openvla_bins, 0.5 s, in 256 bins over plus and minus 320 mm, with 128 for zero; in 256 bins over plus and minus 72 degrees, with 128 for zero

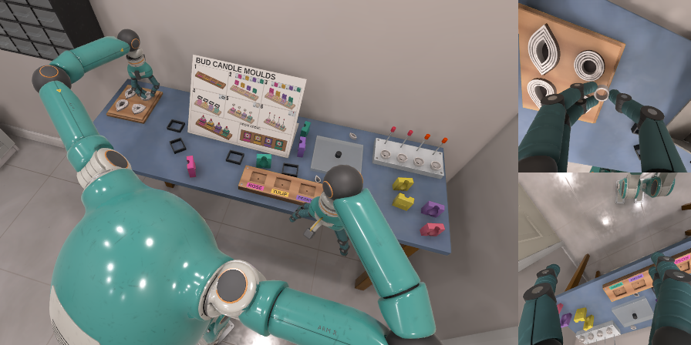R 151 151 768, -3 55 83, -76 -55 34, 126, tips 0 -75 146, 12 74 147, -12 74 147. L -449 -322 1239, -1 56 83, 100 -1 2, 13, tips 0 14 146, 12 -18 147, -12 -16 147. Base. Camera 929, 3 -56 -83

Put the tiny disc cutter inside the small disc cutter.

128 128 128 128 128 128 255 128 128 128 128 128 128 128 128 128 119 123 138 127 127 126 0 128 128 128 128 128 128 128 128 128 128 128 128
